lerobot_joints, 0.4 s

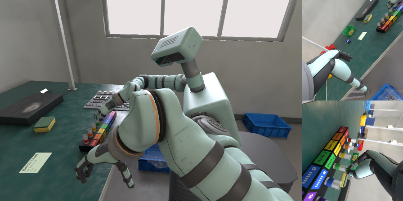R joints 101 41 -61 118 56 -88 36, 596 49 83, 75 -14 -65, 25 96 9, 0, tips 13 32 104, 14 47 105, 6 38 53. L joints -44 74 108 128 139 -103 53, 355 434 194, 0 0 -100, -100 0 0, 81, tips 13 10 103, 18 -89 104, 3 -90 105. Torso joints 48. Base. Camera 224 648 494, 17 -88 -44, -98 -19 1
{"right_j1.pos": 100.7, "right_j2.pos": 40.9, "right_j3.pos": -61.2, "right_j4.pos": 118.5, "right_j5.pos": 55.9, "right_j6.pos": -88.5, "right_j7.pos": 36.0, "right_grip.pos": 0, "right_thumb_x.pos": 13.4, "right_thumb_y.pos": 32.1, "right_thumb_z.pos": 104.2, "right_index_x.pos": 13.8, "right_index_y.pos": 47.3, "right_index_z.pos": 105.0, "right_middle_x.pos": 5.7, "right_middle_y.pos": 37.6, "right_middle_z.pos": 52.7, "left_j1.pos": -44.2, "left_j2.pos": 73.9, "left_j3.pos": 107.8, "left_j4.pos": 128.3, "left_j5.pos": 139.4, "left_j6.pos": -103.1, "left_j7.pos": 53.1, "left_grip.pos": 100, "left_thumb_x.pos": 12.7, "left_thumb_y.pos": 10.3, "left_thumb_z.pos": 103.3, "left_index_x.pos": 17.8, "left_index_y.pos": -89.0, "left_index_z.pos": 104.3, "left_middle_x.pos": 3.4, "left_middle_y.pos": -89.5, "left_middle_z.pos": 105.2, "t1.pos": 47.6, "forward.pos": 0.0, "left.pos": 0.0, "turn_left.pos": 0.0}

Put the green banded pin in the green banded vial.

{"right_j1.pos": 100.3, "right_j2.pos": 40.9, "right_j3.pos": -61.3, "right_j4.pos": 118.7, "right_j5.pos": 55.5, "right_j6.pos": -88.4, "right_j7.pos": 36.0, "right_grip.pos": 0, "right_thumb_x.pos": 14.5, "right_thumb_y.pos": 38.4, "right_thumb_z.pos": 102.1, "right_index_x.pos": 14.8, "right_index_y.pos": 40.7, "right_index_z.pos": 102.8, "right_middle_x.pos": 5.7, "right_middle_y.pos": 37.6, "right_middle_z.pos": 52.6, "left_j1.pos": -44.2, "left_j2.pos": 73.9, "left_j3.pos": 107.7, "left_j4.pos": 128.3, "left_j5.pos": 139.3, "left_j6.pos": -103.1, "left_j7.pos": 53.1, "left_grip.pos": 100, "left_thumb_x.pos": 12.7, "left_thumb_y.pos": 10.3, "left_thumb_z.pos": 103.3, "left_index_x.pos": 17.8, "left_index_y.pos": -89.0, "left_index_z.pos": 104.3, "left_middle_x.pos": 3.4, "left_middle_y.pos": -89.5, "left_middle_z.pos": 105.2, "t1.pos": 47.6, "forward.pos": 0.0, "left.pos": 0.0, "turn_left.pos": 0.0}
